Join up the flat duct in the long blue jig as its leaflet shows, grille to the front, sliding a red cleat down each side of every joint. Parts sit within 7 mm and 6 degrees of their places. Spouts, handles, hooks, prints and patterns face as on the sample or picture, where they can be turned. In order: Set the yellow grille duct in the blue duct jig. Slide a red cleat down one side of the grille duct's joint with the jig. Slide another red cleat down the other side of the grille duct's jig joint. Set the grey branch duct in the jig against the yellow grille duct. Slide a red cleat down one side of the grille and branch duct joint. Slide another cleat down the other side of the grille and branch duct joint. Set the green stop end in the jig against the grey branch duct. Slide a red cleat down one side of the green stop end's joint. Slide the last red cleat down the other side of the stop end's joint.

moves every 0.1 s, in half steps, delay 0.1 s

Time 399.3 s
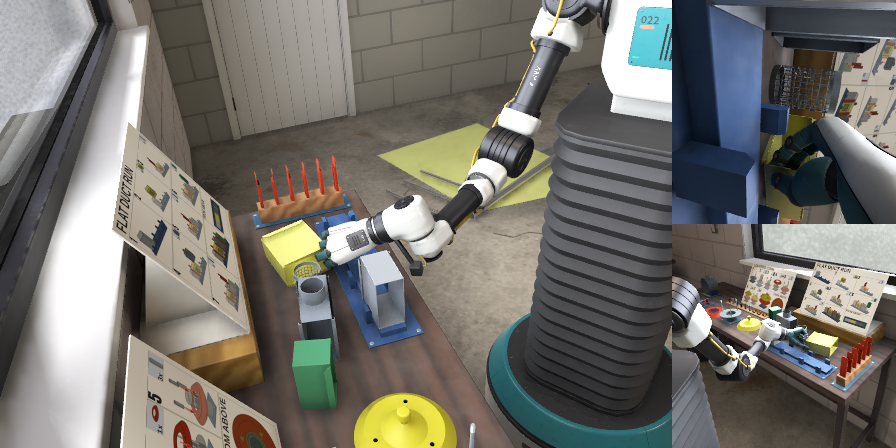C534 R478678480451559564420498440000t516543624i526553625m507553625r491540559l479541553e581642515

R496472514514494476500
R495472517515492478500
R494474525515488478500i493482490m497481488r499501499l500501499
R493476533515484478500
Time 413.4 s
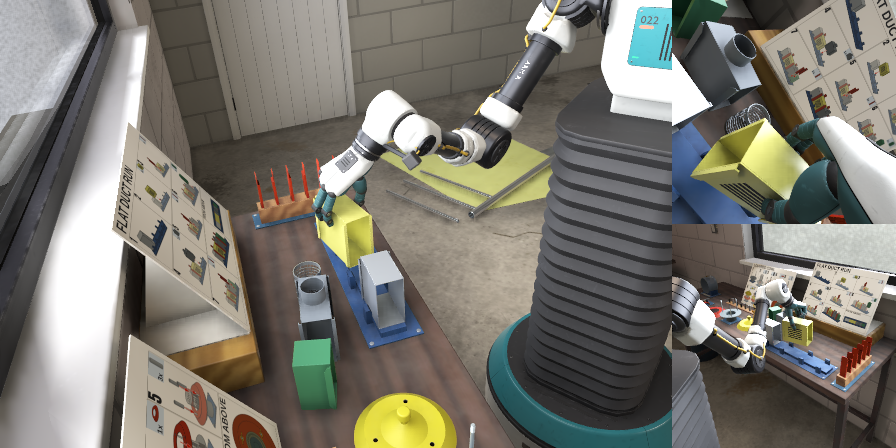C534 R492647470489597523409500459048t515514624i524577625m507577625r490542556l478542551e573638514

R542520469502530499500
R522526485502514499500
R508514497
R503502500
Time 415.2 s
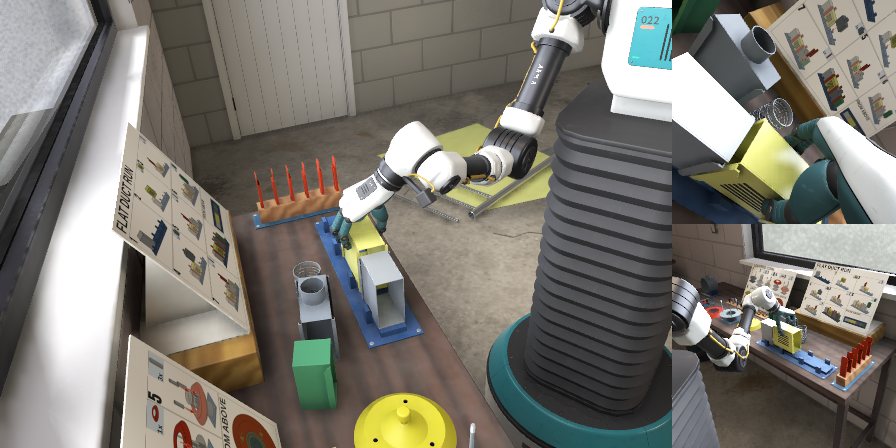C534 R498659464493597525404500473048t515514624i524577625m507577625r490542556l478542551e581640507

R505506493
R505504493
hold
hold
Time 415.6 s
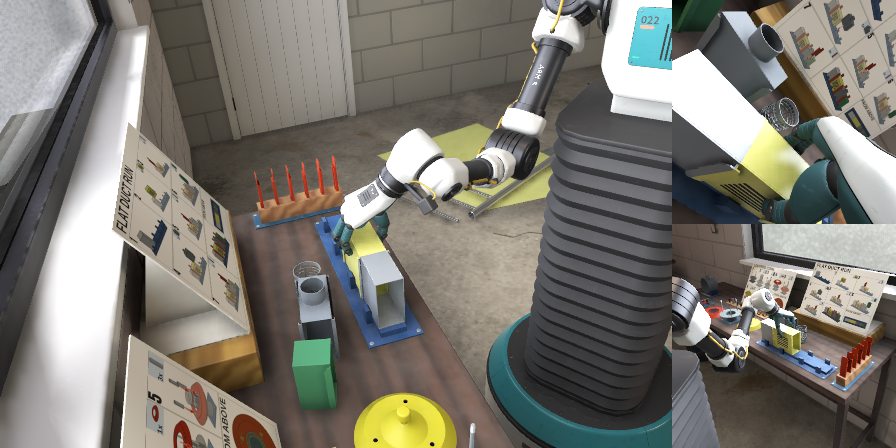C534 R498660463493597525404500473048t515514624i524577625m507577625r490542556l478542551e582640506

R502498499499500498500
hold
hold
hold
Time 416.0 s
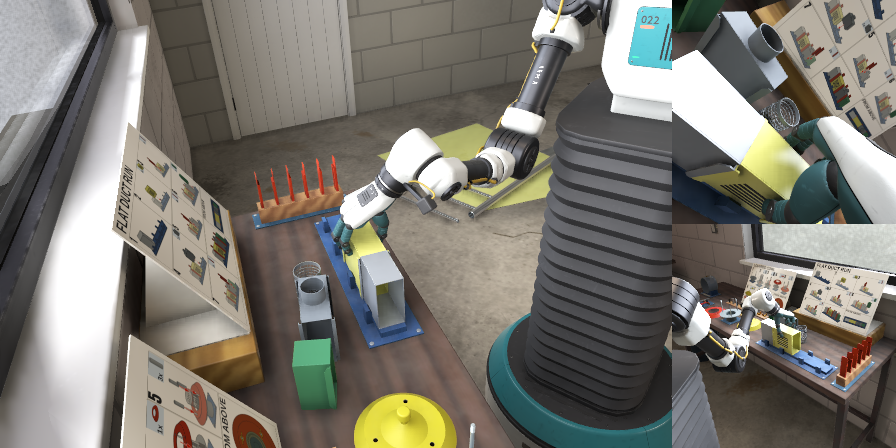C534 R498660463494597524404501473049t514513624i524577625m506577625r490542556l478542551e582639506

Rt500509499i500496499m500496499
Rt501500500i500499500m500499500
Rt500498500i500502500m500502500
Rt500496500i500504500m500504500
Rt500492500i500511500m500511500r500499502l500499501
Rt501493500r500497503l501497503
Rt501497500i500506500m500506500r500499506l501498505
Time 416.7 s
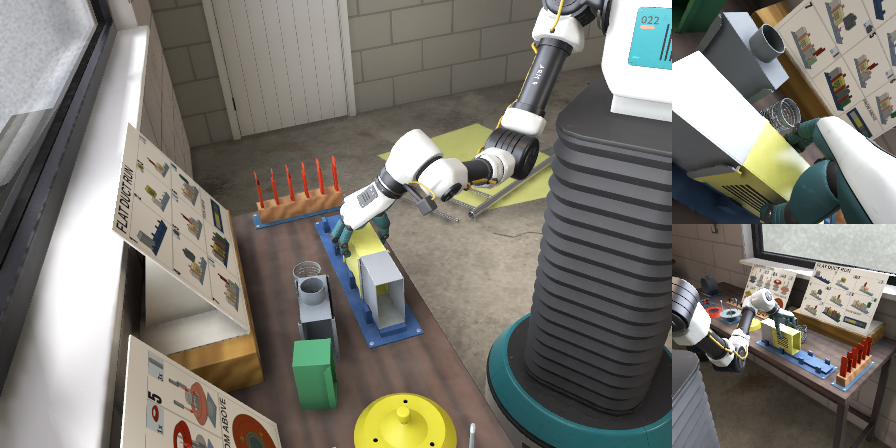C534 R498660462494597524404501473066t514505625i524587625m506587625r490541558l478540552e582640506

Ri500501500r500499504l500499503
Rr500500503l500500502
Rr500500502l500501503
Rr500500502
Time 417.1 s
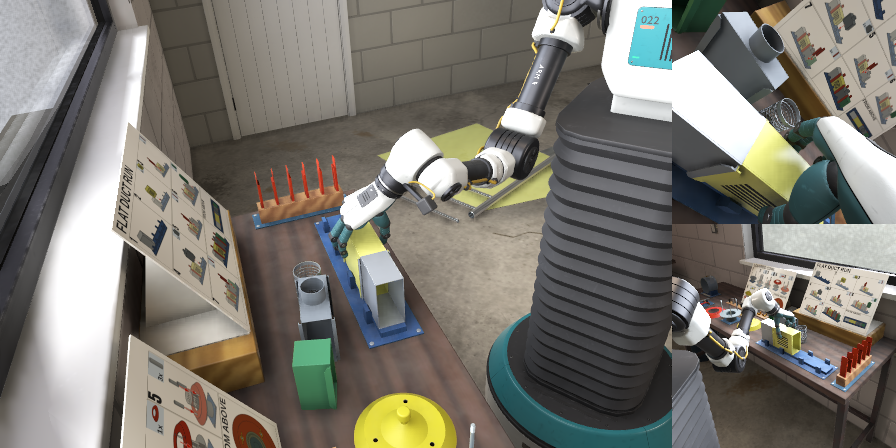C534 R498660462494597524404501473068t515505624i524588625m506588625r490540562l478539556e582640506

Rr500500502l500500502
Rr500500502l500500501
R503492500r500500502
R503474500l501500501
R501452502
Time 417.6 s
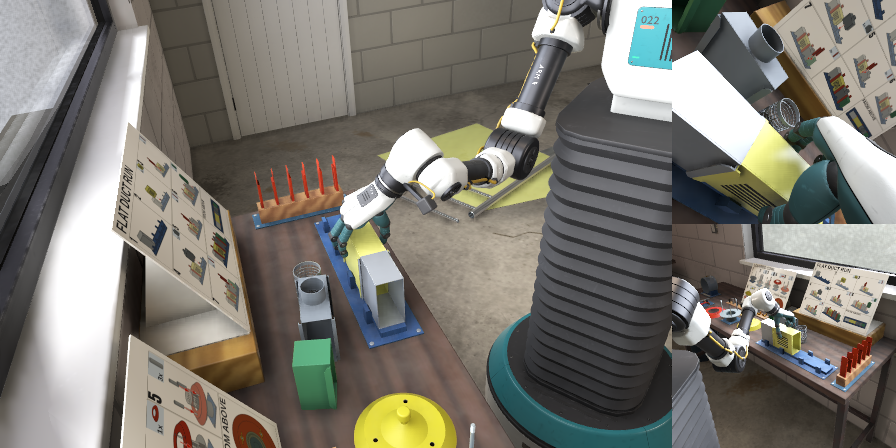C534 R498659463494597524404501473067t515505624i524588625m506588625r490540565l478540559e581639506

R494426512498500501500
R485414527t500506500i500494500m500494500
R464432554496500501500t500512500i500488500m500488500
R443464583491500502500t500512500i500488500m500488500
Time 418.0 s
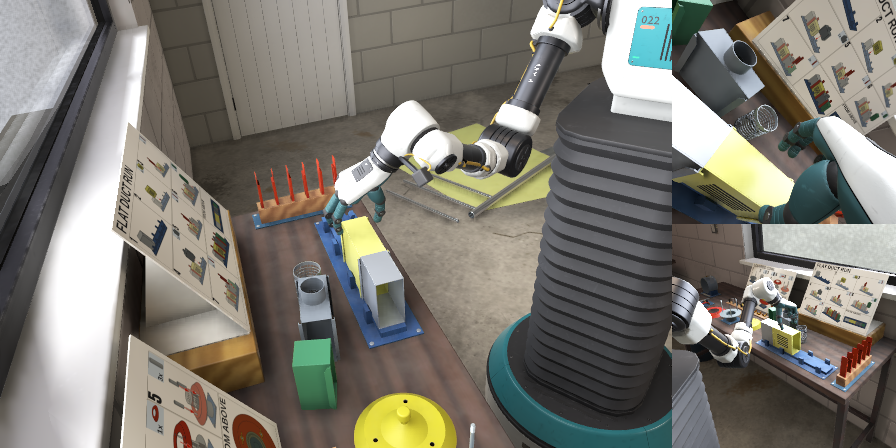C534 R494645468493597523404500473056t515511625i524582625m506582625r490540566l479540559e574636508

R433486599490500500500t500511500i500488500m500488500
R431490600490500500500t500510500i500488500m500488500
R431490600488498502500t500509500i500488500m500488500
R433492599488498502500t500510500i500494500m500494500
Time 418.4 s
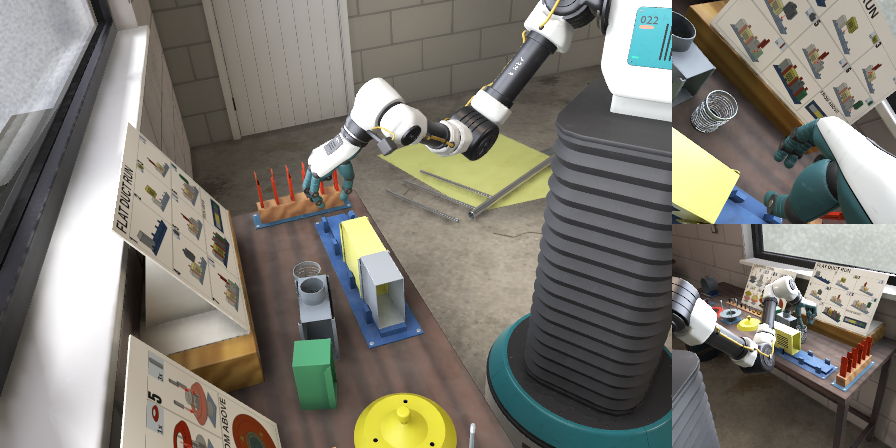C534 R480644488493599515404497472027t515524625i524566626m506566626r490540566l479540559e561633533

R435490598490500500500t500503500i500497500
R433490596490500500500t500504499i500496499m500496499
R432492597488500502500t500504500i500497500m500497500
R433492599488500502500t500505499i500498499m500497499
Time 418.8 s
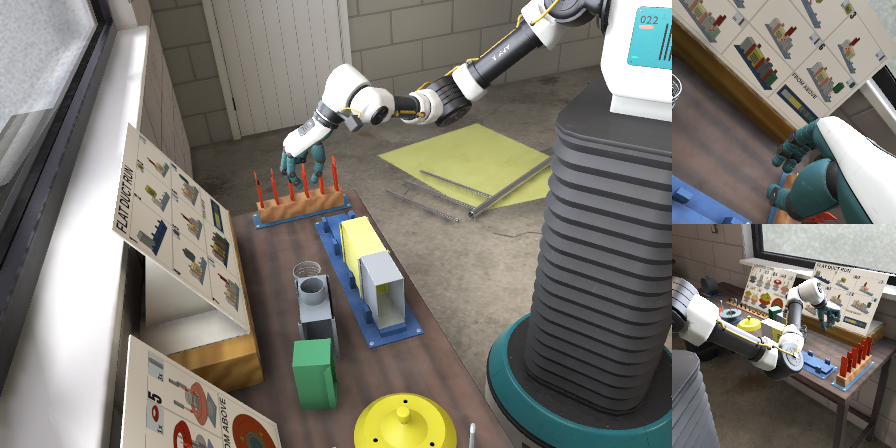C534 R466643507493599508404495472016t515530624i524561625m506562625r490540566l479540559e553621557

R433492599488500502500t500502500i500500501m500499500
R433490596490500503500m500501500
R435492595490500503500m500501500
R440498588491500502500i500500499
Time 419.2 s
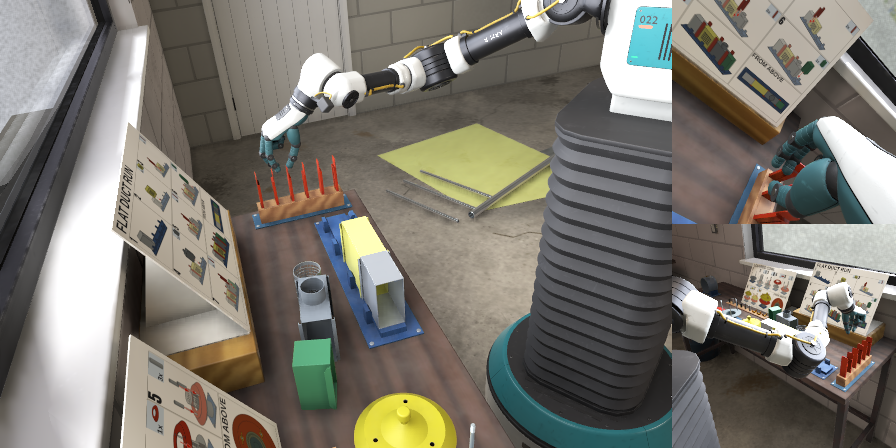C534 R452642526492600501404492473014t515532624i524561626m506562625r490540566l479540559e549607572

R457514565i500500499
R478528533496502501500
R494524512
hold
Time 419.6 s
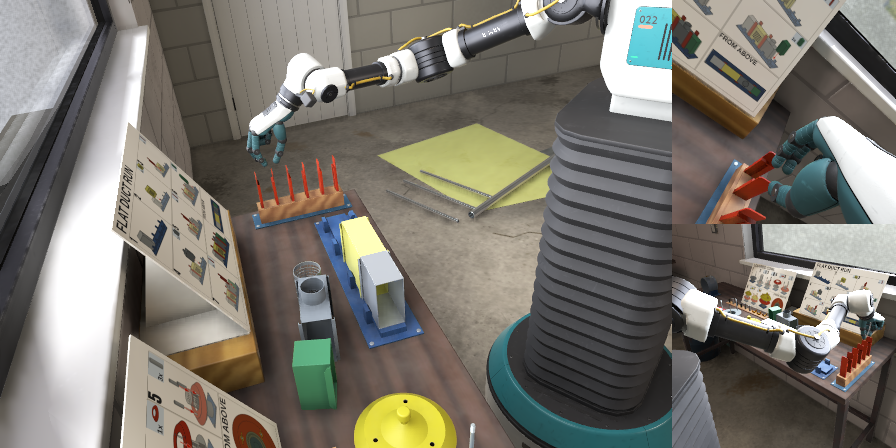C534 R445646535492600497404491474014t515532624i524561625m506562625r490540566l479540559e549606572

hold
hold
hold
R505514496
R506530495503498500500
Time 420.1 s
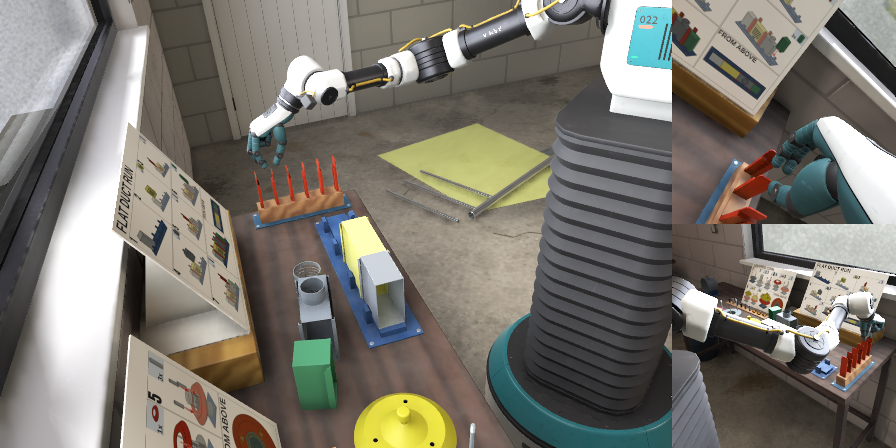C534 R445647536492600497404491474014t515532624i524561625m506562625r490540566l479540559e549606571

R506540498
R504534499
R503522500
hold
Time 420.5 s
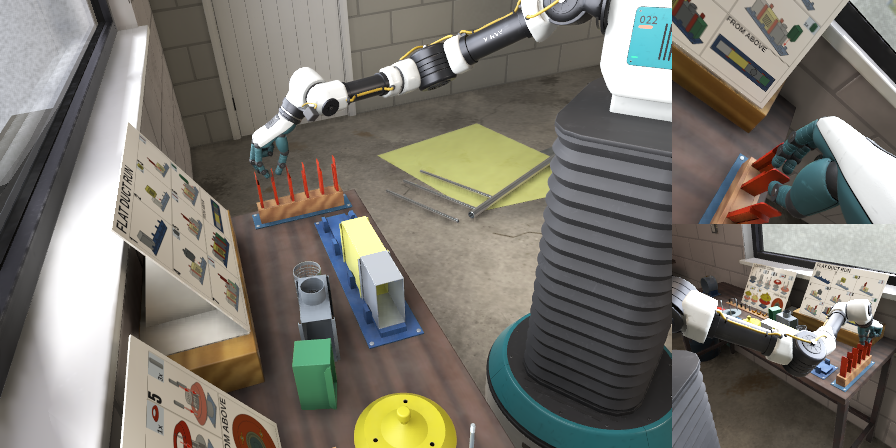C534 R446655535492600499404492473014t515532624i524561625m506562625r490540566l479540559e550610569

hold
Rt500504500i500496500m500496500
hold
Rt500504500i500496500m500496500
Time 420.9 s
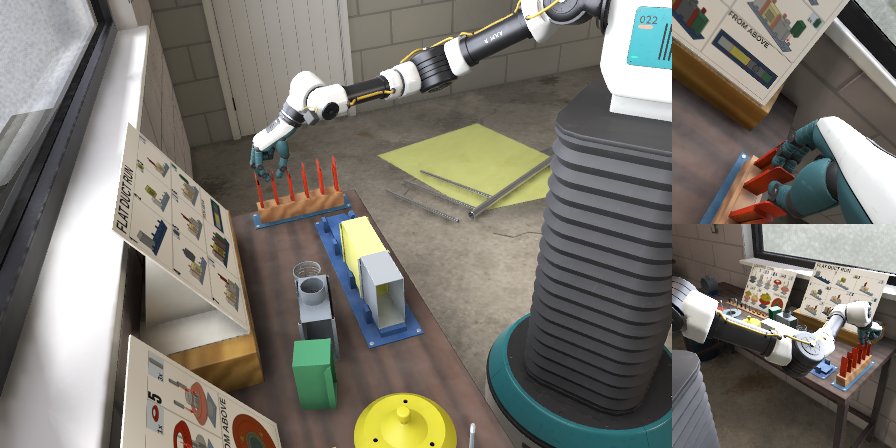C534 R446655535492600498404492473010t515534624i524559625m506560625r490540566l479540559e550611569

Rt500504500i500495500m500496500
Rt499504500m500496500
Rt499504500i500495500m500495500
Rt500504500i500496500m500495500
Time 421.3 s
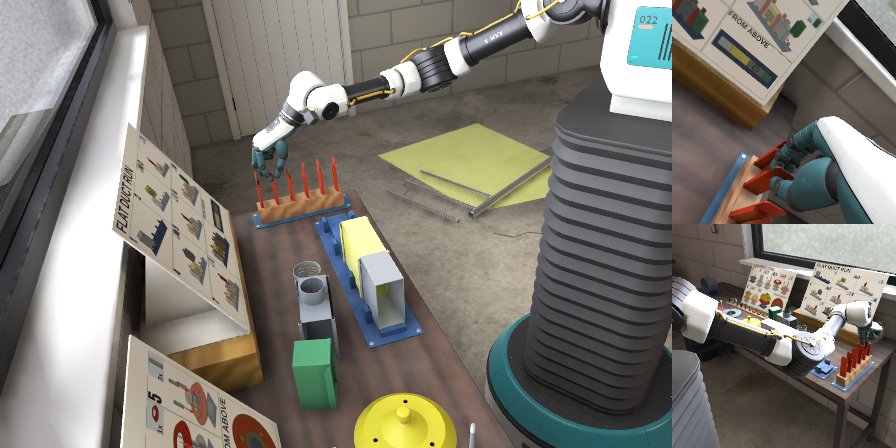C534 R446655535492600498404492473001t515539624i524554625m506555625r490540566l479540559e550611569

Rt500502499i499499499m500499499
Rt501510496i498496498m499497498r500501498l500500499
Rt502518493i498493497m499494496r500500497l500500497
Rt502519492i498491496m499492496
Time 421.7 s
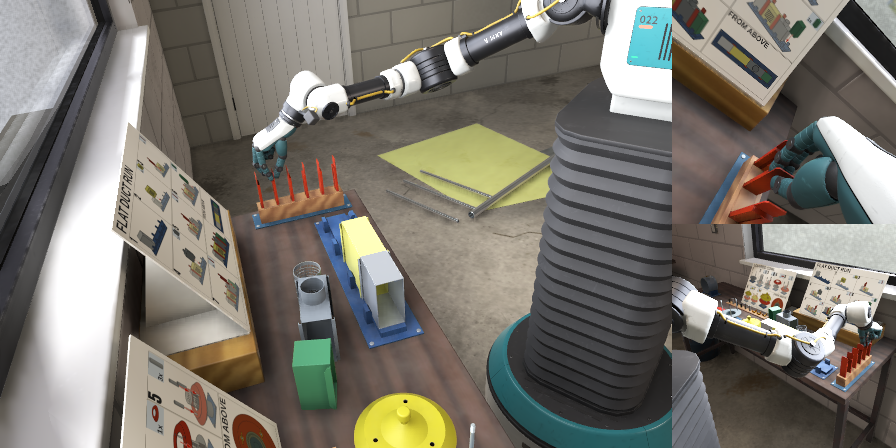C534 R446655535492600499404492473000t515541624i523553625m506553625r490540565l479540559e550611569

Rr500500497l501500498
R504486499t504527486i497485493m499487492r500500497l501501498
R504468499t505535479i495481490m499483489l500500498
R506440498t505536479m499482489r500500497l500500498
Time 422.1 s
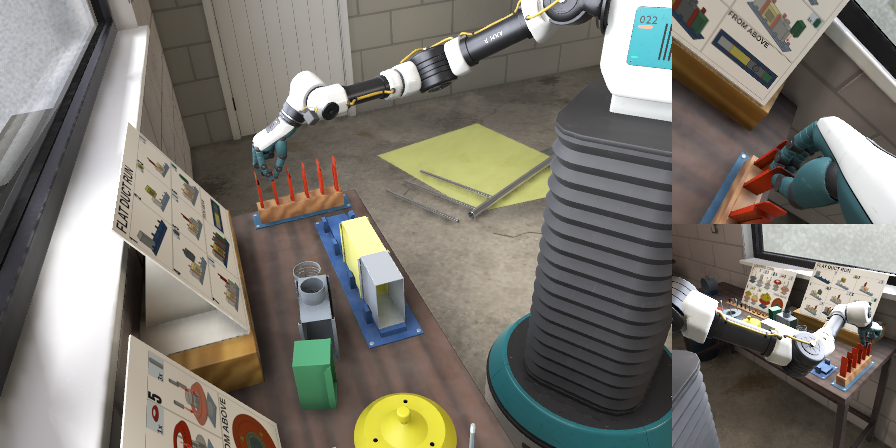C534 R446654535492600499404492473000t516542623i526552625m506553624r490540561l479540555e550610570

R508414494i492482491l500500498
R524412476498500501500r500501497l500501498
R550436447498500501500l500501498
R568458425500500503500
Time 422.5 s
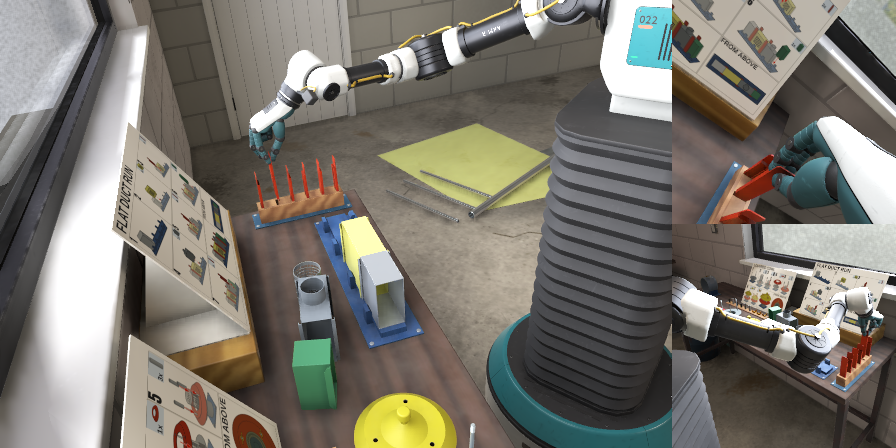C534 R448640532491600498404491473000t515542623i524552625m505552624r491541558l479541553e549601576

R572466417i494481490r499501499l500501498
R573468414498500501500
R574468416498500501500
R572468417t506536479r500502499
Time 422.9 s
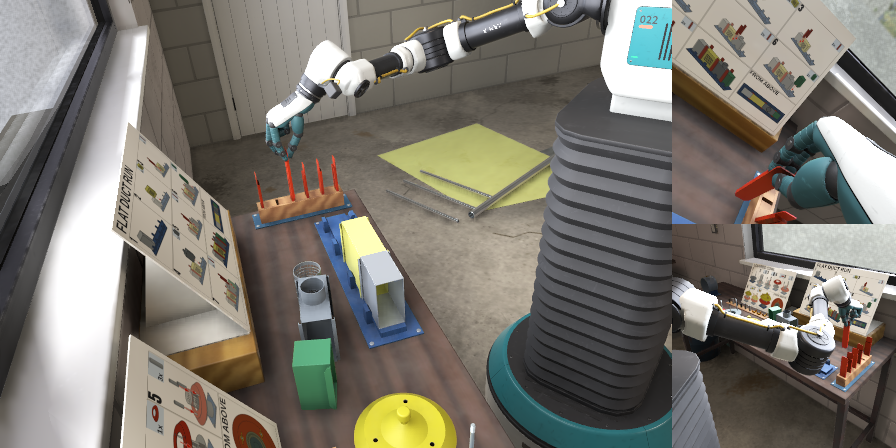C534 R462633515489599498404489473000t515542623i525552625m505553624r490541557l478542551e550604576

R571466416500500503500
R573468414
R573468414500500503500
R573468414
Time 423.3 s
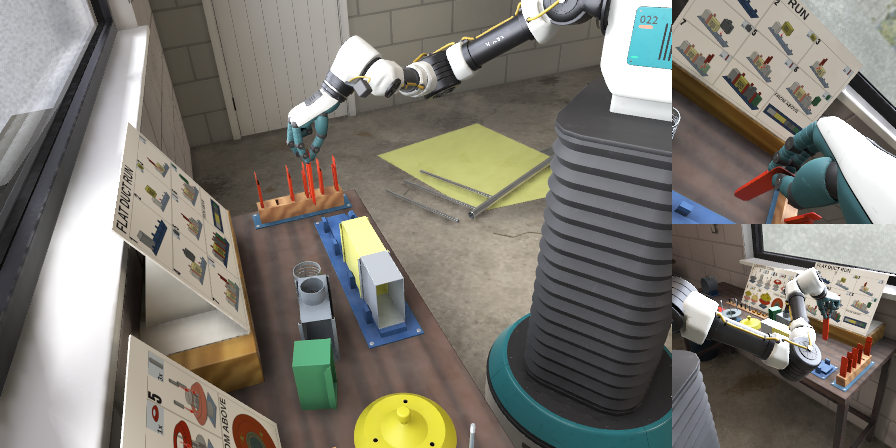C534 R476627499487599497404487473000t515542623i525551625m505553624r490543556l478542550e553621559

R571466416498500501500
R571466416500498503500
R572468417500498503500
R574468416500500503500
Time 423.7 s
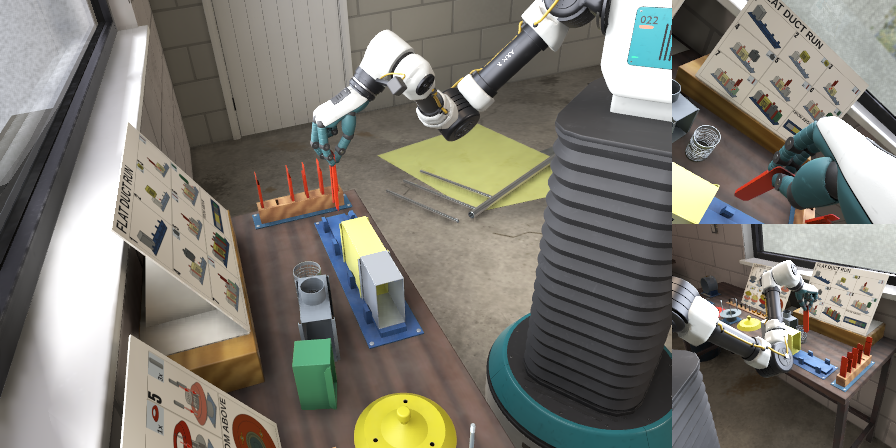C534 R490621481485599497405485473000t515542623i525551625m505553624r490543556l478542550e561632529

R574468416
R573468414500500503500i493480490
R572468417
R569482423500500503500
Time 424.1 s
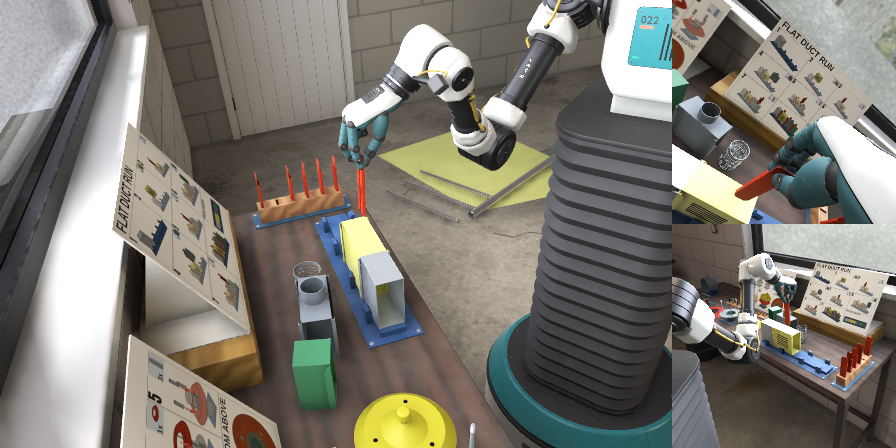C534 R505615464483599496405483473000t515542623i524552625m505552624r490543556l478542550e576633500

R562508430
R546532448
R526542472
R509536493
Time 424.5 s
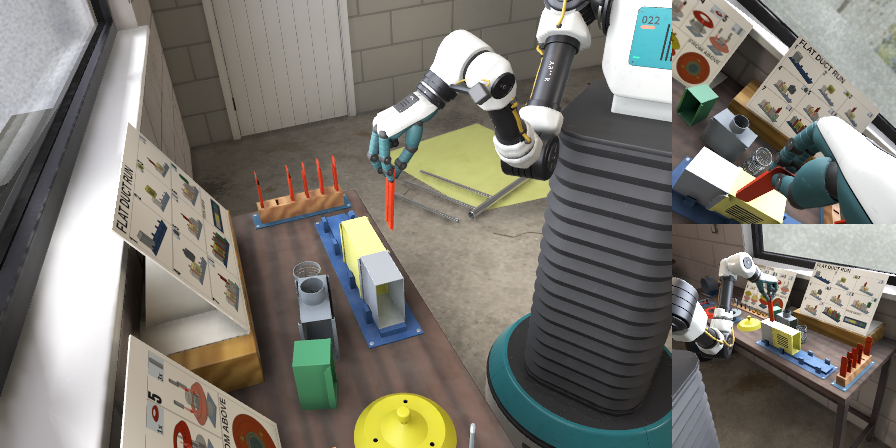C534 R515618451483598496405482473000t515542623i524552625m505552624r490543556l478542550e590634490

hold
hold
hold
R504496499
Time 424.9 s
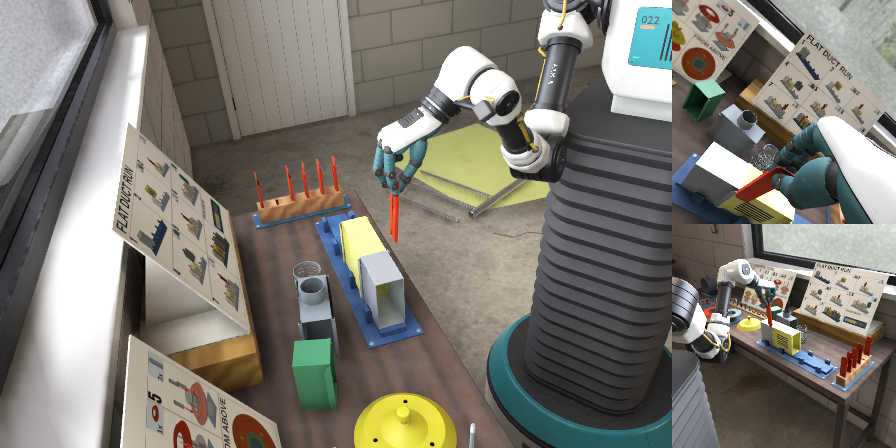C534 R515622451483598496405482473000t515542623i524552625m505552624r490543556l478542550e591635492

hold
hold
R502506499496502501500i494479489
R500518500493506501500
R500524500
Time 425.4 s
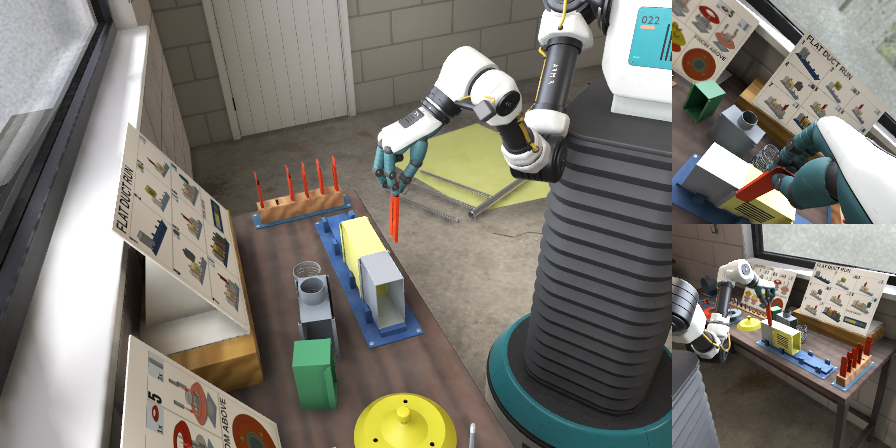C534 R515623451482598494405482474000t515542623i524551625m505552624r490543556l478542550e592636493

R497520500497502500500
R493512498
R488506497
R488502497
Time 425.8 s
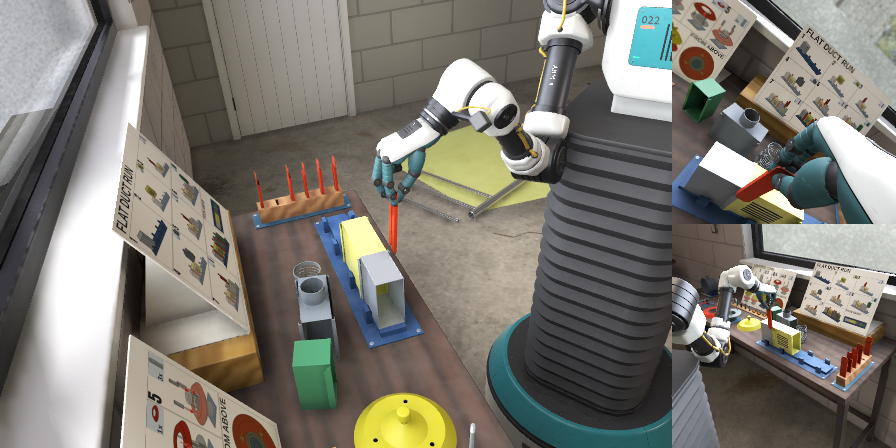C534 R514627451483598493405482476000t515542623i524551625m505552624r490543556l478542550e592638495

R492500496
R498506497
R502510499
R503516500
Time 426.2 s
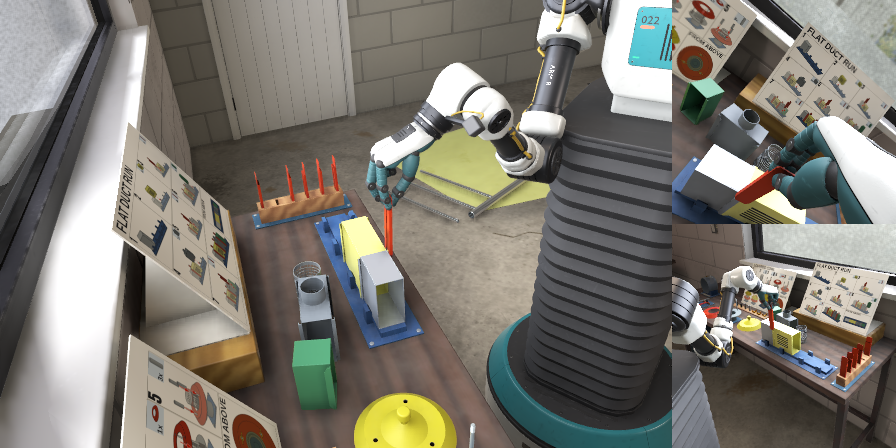C534 R512629450483598493405482476000t514542623i524551625m505552624r490543556l478542550e591638496

R503520500
R501524502
R501528502
R503524500
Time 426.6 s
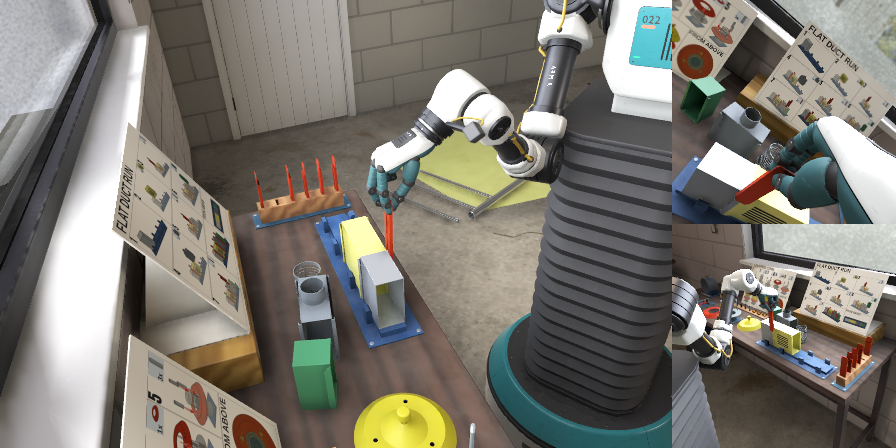C534 R512631450482598492405481476000t514542623i524551625m505552624r490543556l478542550e592639498

hold
Rt506535479i494479488m499483490
R502510499
hold
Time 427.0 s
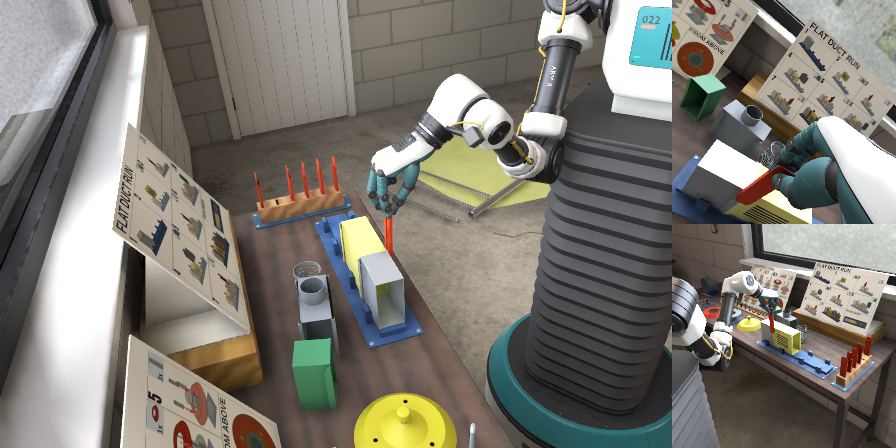C534 R512633450482598492405481477000t515542623i524551625m506552624r490543556l478542550e592640498

R502516499500502497500m498484491
R499526498499504496500
R497540500502504493500
R496550498503502490500
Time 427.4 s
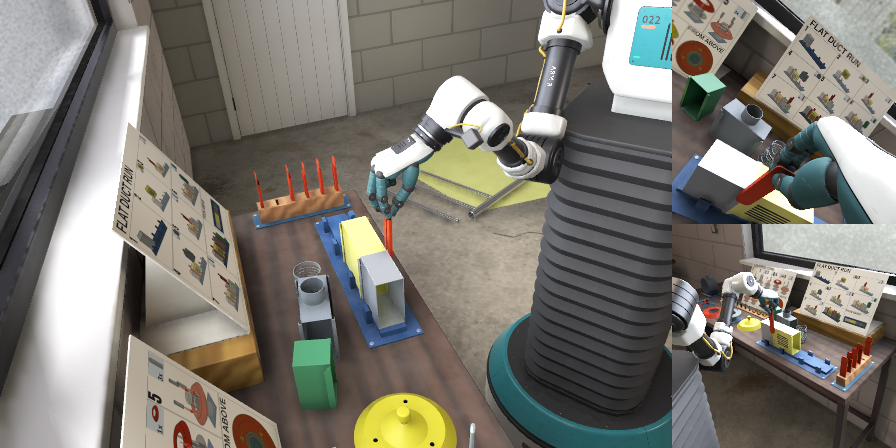C534 R511635450483598492404482478000t514542623i524551625m506553624r490543556l478542550e592640499

R498558497503498490500
R500564497
R503566500502498496500
R504566499500498497500
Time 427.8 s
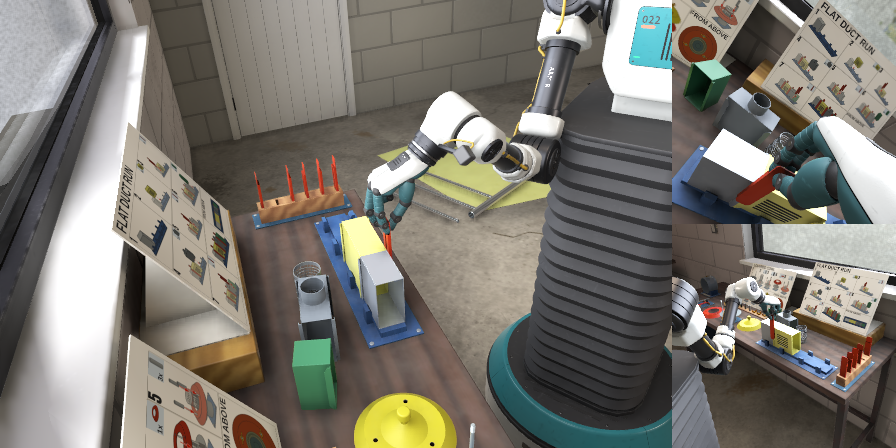C534 R511644450487599493404486478000t514542623i524551625m505552624r490543556l478542550e592642502

R503558498
R503550498
R503536500
hold
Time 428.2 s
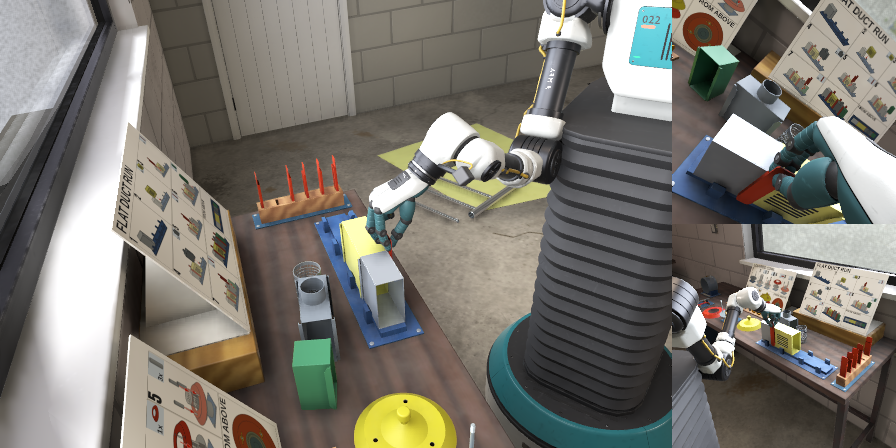C534 R511652450487599493404486477000t514542623i524551625m505552624r490543556l478542550e594644505

Rt506536479i495482491m499483490
hold
R503520498
Rt504528486i496486494m499487493
R503514498t501510496i499495498m499495498
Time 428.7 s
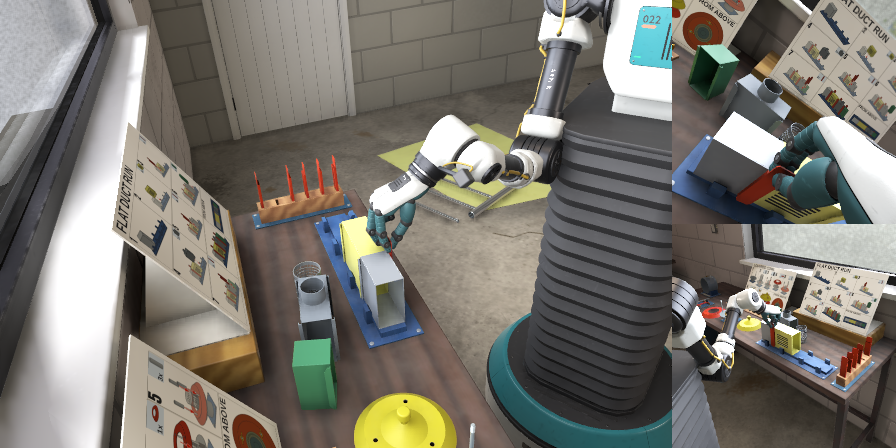C534 R511652450487599492404486477000t514542623i524551625m506552624r490543556l478542550e594644505

R502508499t500499500i500501500m501501500
R503500500t501497500i501503500m503503500
R504492499t501496500i500505500m501505500
R504476499t501493500i501509500m501508501r500498504l500498504
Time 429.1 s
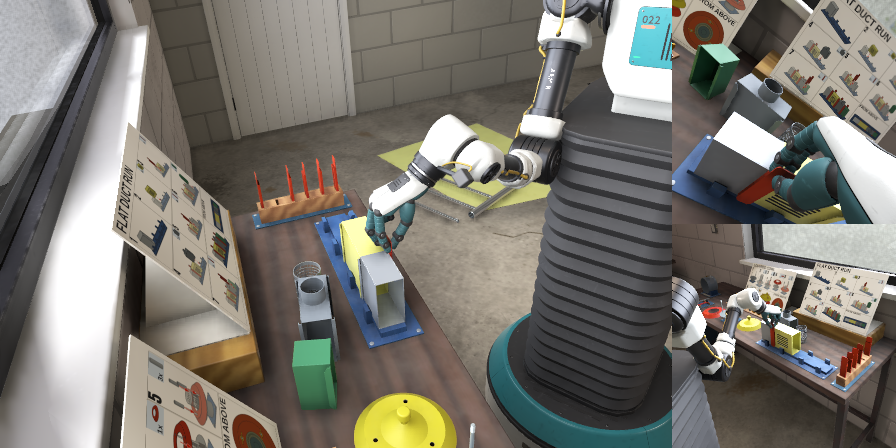C534 R511652450488599493404487477000t514539623i524553625m506555624r490543556l478542550e594644505

R503462500t501494501i500508500m501506501r500499503l500499503
R503470500i500505500m500503501r500498506l501498505
R503486500i500501500r500499504
Rr500500504l500500502
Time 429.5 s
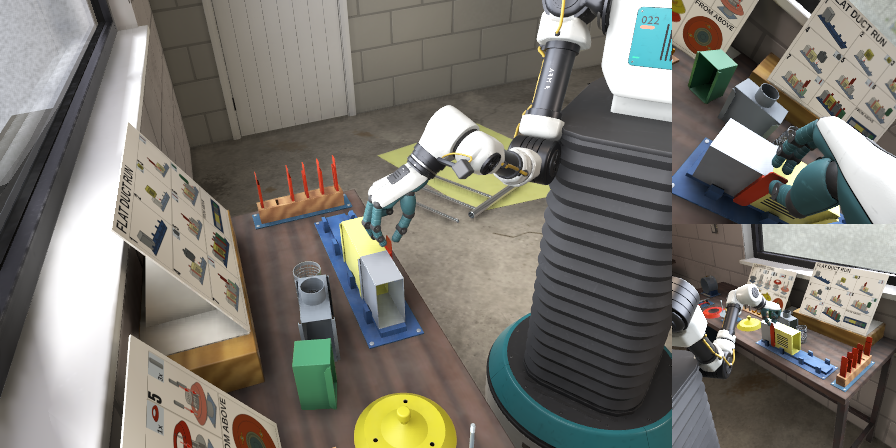C534 R511647450488599493404487477014t515533624i524562625m506561625r490541561l478540555e593643503

Rr500500502l500500502
Rr500500502l501499502
R503486500r500500502l501499503
R501468502r500500502
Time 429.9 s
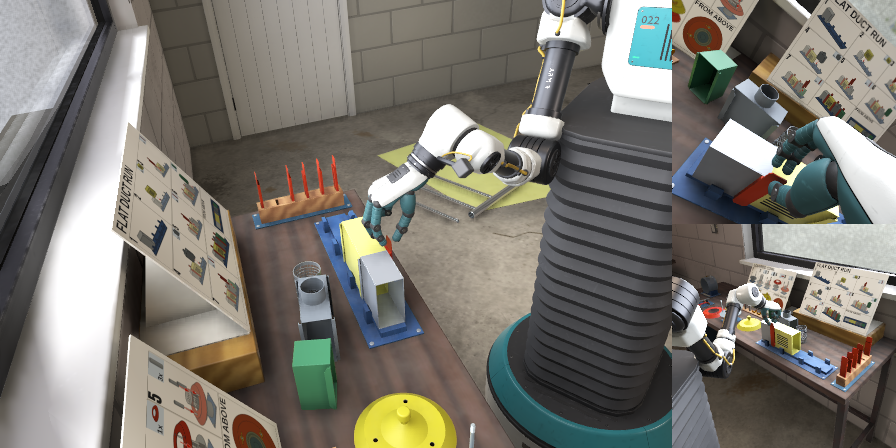C534 R511647450489599493404487477014t515532624i524561625m506561625r490541564l479539558e593642503

R484456512r500499501
R459458532500498500500r500499501
R434470549499498498500
R419486562
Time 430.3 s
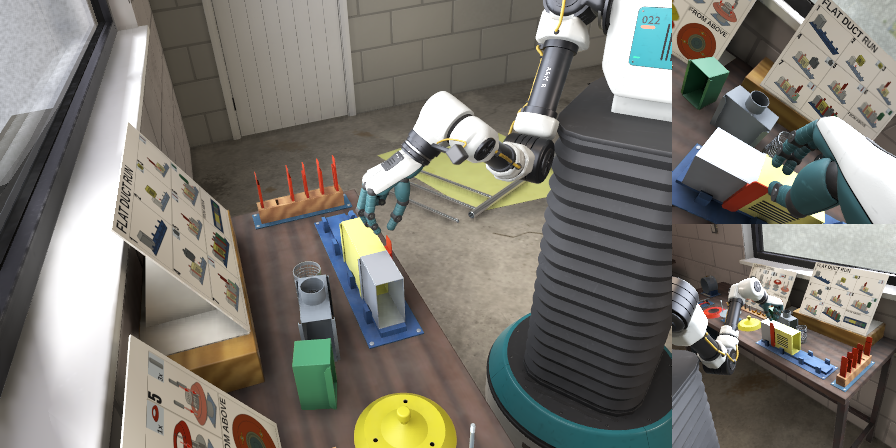C534 R505640454489599493404487476014t515532624i524561625m506561625r490540566l479539559e582640507

R414498565499500498500
R413502564
R414502563497500500500
R414502565497498500500
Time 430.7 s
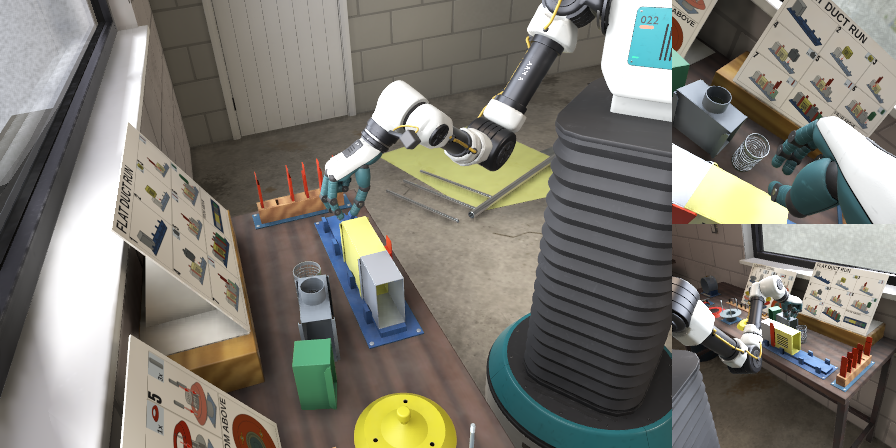C534 R487641466490599492404488476014t515532624i524561625m506561625r490540566l479539559e567636522

R414502568497498500500
R416502571497500500500
R420502573497500500500
R426502577497500500500
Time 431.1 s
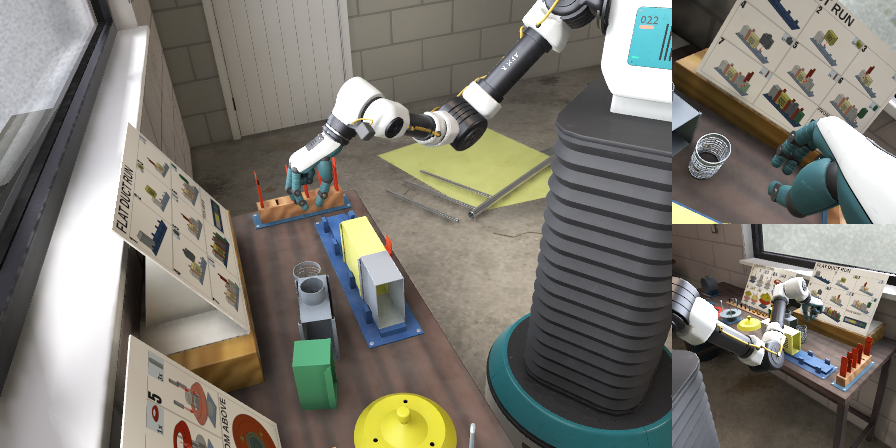C534 R469642480491599490404489475014t515532624i524561625m506561625r490540566l479539559e556628537

R429502581497500500500
R433502586499498498500
R438504590499498498500
R444504593497500500500
